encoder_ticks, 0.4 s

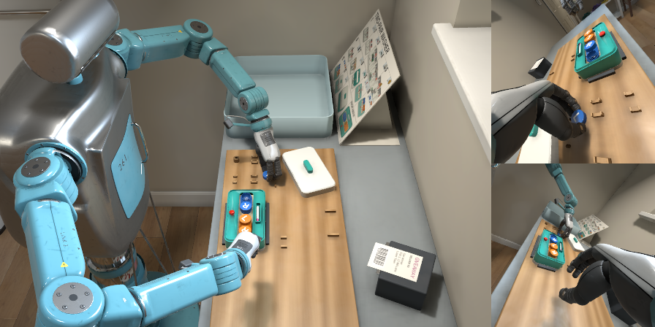R joints 102 69 -118 112 130 -29 -54, 431 -214 130, 0 25 -97, 41 88 22, 33, tips 15 23 125, 24 71 125, 6 71 125. L joints 75 52 -93 102 78 -36 -11, 477 171 39, 0 0 -100, -51 86 0, 24, tips 15 -26 124, 24 -65 126, 6 -65 125. Torso joints 308. Base. Camera 513 -891 1067, -7 73 -68, 100 5 -5
3207,2839,707,3317,3525,1714,1429,33,15,23,125,24,71,125,6,71,125,2900,2644,984,3207,2941,1641,1926,24,15,-26,124,24,-65,126,6,-65,125,308,0,0,2048

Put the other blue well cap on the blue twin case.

3207,2839,708,3317,3526,1714,1428,34,15,23,125,24,71,125,6,70,125,2953,2671,1019,3303,2873,1557,2103,9,16,-43,120,23,-57,123,6,-58,122,308,0,0,2048
